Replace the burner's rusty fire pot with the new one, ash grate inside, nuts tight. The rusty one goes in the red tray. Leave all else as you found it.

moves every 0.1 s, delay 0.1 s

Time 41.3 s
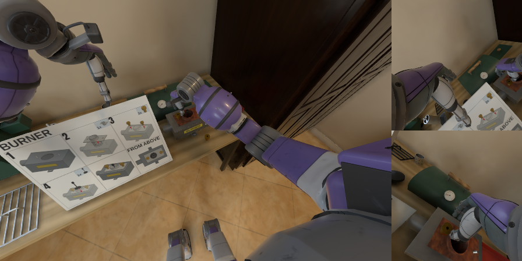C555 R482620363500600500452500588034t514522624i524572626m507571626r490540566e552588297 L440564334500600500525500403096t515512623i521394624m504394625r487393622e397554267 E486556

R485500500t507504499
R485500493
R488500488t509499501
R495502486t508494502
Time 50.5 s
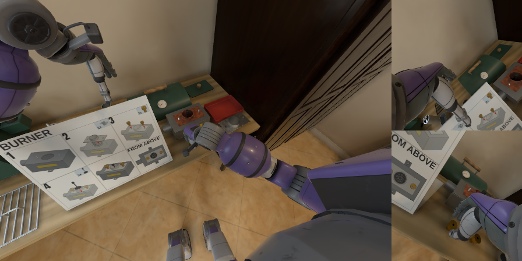C555 R497634327500600501454499589037t515521625i524573626m507573626r490541560e576598273 L440564334500600500525500403096t515512623i521394624m504394625r487393622e397554266 E486556

R499455508t500485500i500515500m500515500r500499504
R497459517499501500500i500510499m500510499r500500503
R495472533499503500500
R494485547500504500500e482488530
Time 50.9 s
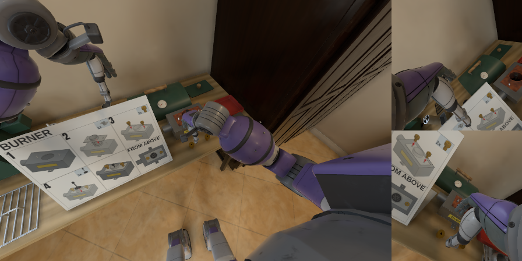C555 R496616330500600500455500589075t515502625i524592626m507592626r490540565e572596281 L440564334500600500525500403096t515512623i521394624m504394625r487393622e397554267 E486556

R493497555500504500500
R493502554500504500500
R494503546501503500500
R496502536501503500500
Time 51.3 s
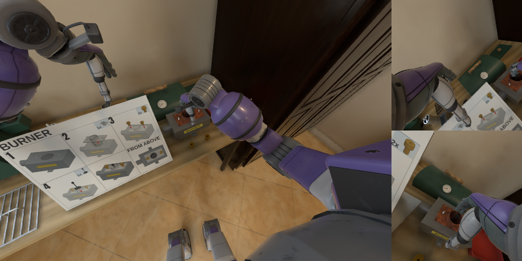C555 R494613350500600499460501592078t514500625i524593625m507593625r490540566e564590292 L440564334500600500525500403096t515512623i521394624m504394625r487393622e397554266 E486556

R498502520
hold
hold
hold
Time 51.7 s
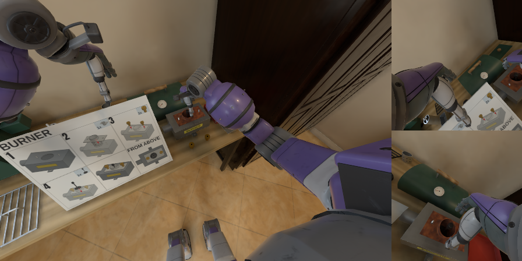C555 R492613360500600499462501593078t514500625i524593625m507593625r490540566e560588296 L440564334500600500525500403096t515512623i521394624m504394625r487393622e397554266 E486556

hold
hold
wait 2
R500510500t501504499i500493500m500494500
R500520500t501510499i500488500m500488500
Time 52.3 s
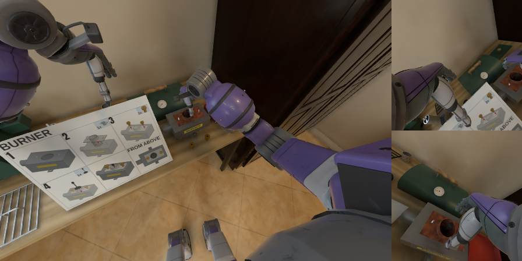C555 R493613360500600500462500593078t514500625i524593625m507593625r490540566e560588296 L440564334500600500525500403096t515512623i521394624m504394625r487393622e397554266 E486556

R500524500t500511500i500487500m500488500
R500522500t500513500i500487500m500488500
R500518500t500512500i500488500m500488500
R500512500t500510500i500495500m500493500
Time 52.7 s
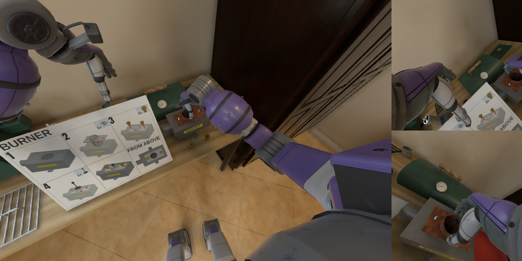C555 R493622360500600500462500593052t515512624i524579625m507580625r490540566e560590293 L440564334500600500525500403096t515512623i521394624m504394625r487393622e397554266 E486556

R501511498t500498500i500495500m500502500
Rt500498500i500495500
Ri500495500
Rt500508500i499496500m500496500
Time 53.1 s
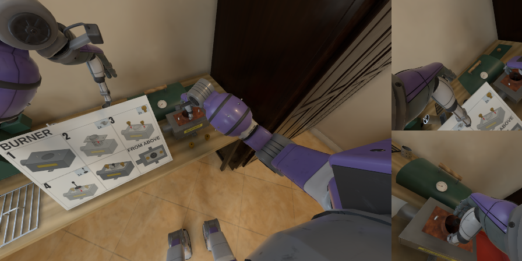C555 R492623361499600501462498593052t515511624i525578626m506579625r490540566e560591293 L440565334500600500525500403096t515512623i521394624m504394625r487393622e397554267 E486556

Rt501512499i498494499m500494499r500500498
R501501498500501500500t501513499i498493499m500494499r500500497
R501501499i498491499m500493499
Rt501512499m500492499r500501498
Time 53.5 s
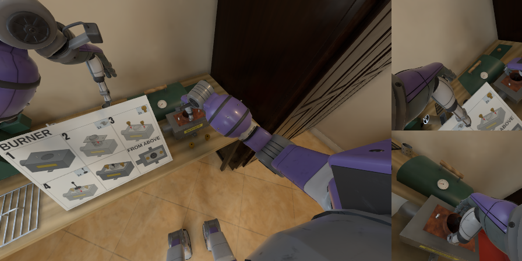C555 R492625361500600501463499593052t515513624i524579626m506580625r490540564e560591292 L440564334500600500525500403096t515512623i521394624m504394625r487393622e397554267 E486556

R501501499499501499500t501514498i499490498r500501498
Rt501515498i499489498m500491498r500501498
hold
R501500499t502517498i498488499m500490498r500500498
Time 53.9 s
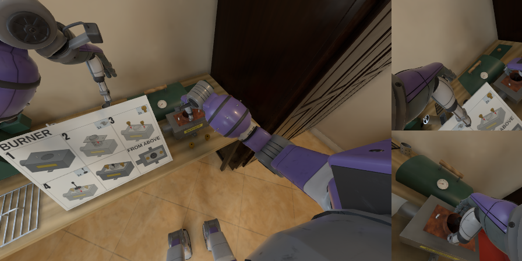C555 R492625361500600500463500593051t515513624i525579625m507579625r490541561e560591292 L440564334500600500525500403096t515512623i521394624m504394625r487393622e397554266 E486556

R501495499t502518498
R501490499t502520497i498487498m499489497
R501484499
R500479499t502521497i498485498m500487497r500501499
R500471499t502522496
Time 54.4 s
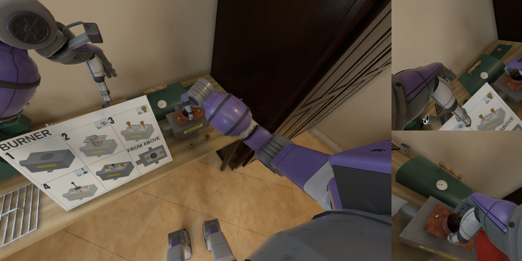C556 R493622360500600500463500593051t515514624i525579626m506579625r490541560e560591292 L440564334500600500525500403096t515512623i521394624m504394625r487393622e397554266 E486556

R501463500t503524496i497484498m500486497r500501499
R505459502e502486515
R512461506t502526495i498484497m500486496r500500499e506484515
R527474514t501528494i498484497e516487509
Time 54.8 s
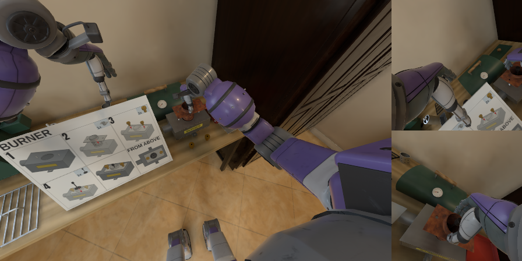C555 R493609361500600500464500593050t516513625i524578626m506578625r490542559e560587297 L440564334500600500525500403096t515512623i521394624m504394625r487393622e397554266 E486556

R541490522t501530494i498483497r500500499e526490503
R550499526
R552500527t502532493m500485496r500501499
R550501526500499500500t503533492i498482496
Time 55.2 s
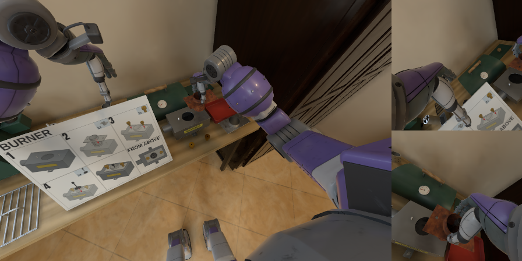C555 R509603369500600500464500593050t515513625i524578626m506578625r490542557e569582299 L440564334500600500525500403096t515512623i521394624m504394625r487393622e397554266 E486556

R551502527
R551502527
R548505525
R538518519501500500500
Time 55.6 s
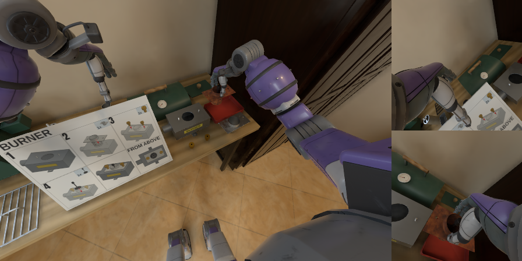C555 R530604380500600500463501593050t515513625i525578626m506578625r490543557e579578299 L440564334500600500525500403096t515512623i521394624m504394625r487393622e397554266 E486556

R525531512
R511536505
R503531502500500500500
R500519500
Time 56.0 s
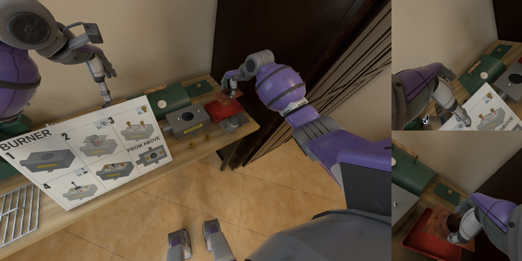C555 R542615386500600500462500593050t515513625i525578626m506578625r490543557e581578297 L440564334500600500525500403096t515512623i521394624m504394625r487393622e397554266 E486556

R500506499
R499500499
hold
hold
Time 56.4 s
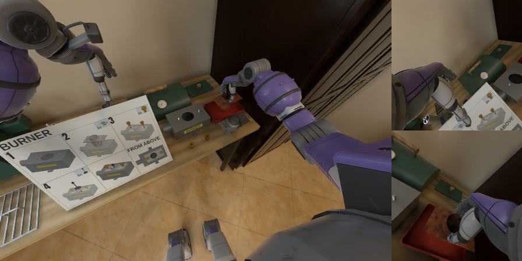C555 R542620386500600500462500593050t515513625i525578626m506578625r490543557e581580296 L440564334500600500525500403096t515512623i521394624m504394625r487393622e397554266 E486556

hold
hold
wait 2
R500508500
R500516500
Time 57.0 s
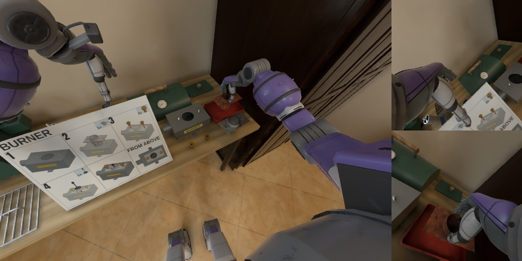C555 R542620386500600500462500593050t515513625i525578626m506578625r490543557e581580296 L440564334500600500525500403096t515512623i521394624m504394625r487393622e397554266 E486556

R500518499
R501512500
R500508500
R500505500
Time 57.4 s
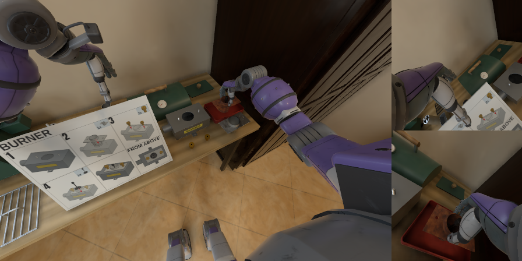C555 R542626386500600500462500593050t515513625i525578626m506578625r490543557e579581295 L440564334500600500525500403096t515512623i521394624m504394625r487393622e397554266 E486556

R500502500
R500500500
hold
hold
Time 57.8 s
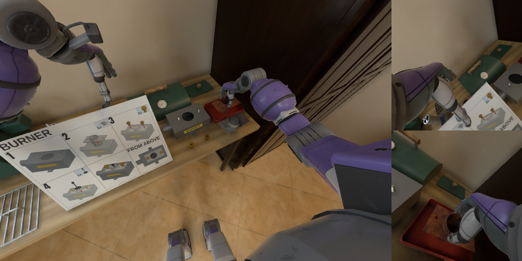C555 R542628386500600500462500593050t515513625i525578626m506578625r490543557e579582295 L440564334500600500525500403096t515512623i521394624m504394625r487393622e397554266 E486556

R500500500t501517498i498490499m501492498
Rt500499500i500499500m500499500
Ri500501500m500501500
Rt500499500i500502500m500502500
Rt500499500i500502500m500502500
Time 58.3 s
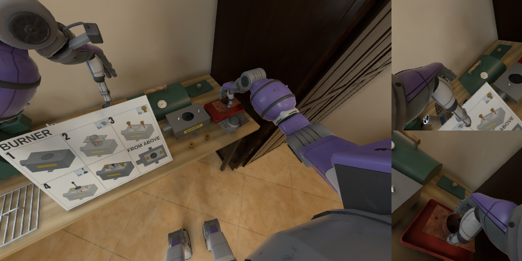C555 R542628386500600500462500593054t515510625i525579626m506579626r490543557e579582295 L440564334500600500525500403096t515512623i521394624m504394625r487393622e397554266 E486556

R500498500500501500500t500498500i500503500m500503500
R500488500t500494500i500508500m500508500r500499503
R500475499500500500500t500490500i499512500m500512500r500498506
R501466496500499500500i499510500m500510500r500497507
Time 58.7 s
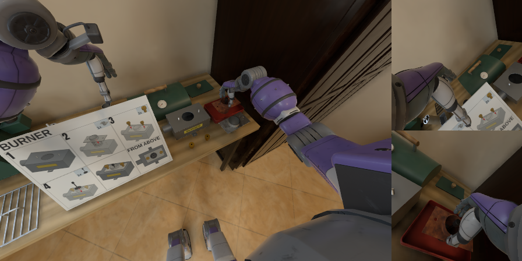C555 R542625386500600500463500593064t515506625i525585626m506585626r490542558e579582295 L440564334500600500525500403096t515512623i521394624m504394625r487393622e397554266 E486556

R502464489500498500500t500496500r500499505
R505473475500497500500r500499503
R508486462499495500500r500500502
R509496454499494500500
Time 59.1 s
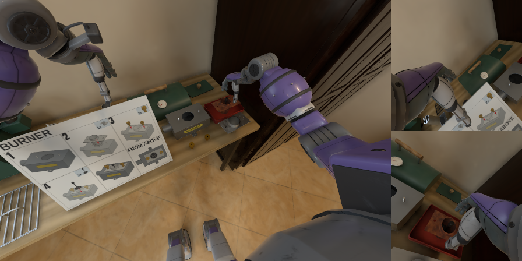C555 R543612379500600501460499592078t515500625i524593626m506593626r490540565e586579293 L440564334500600500525500403096t515512623i521394624m504394625r487393622e397554266 E486556

R510501451499493500500
R509508451499493500500
R509513455499494500500
R506519471499496501500
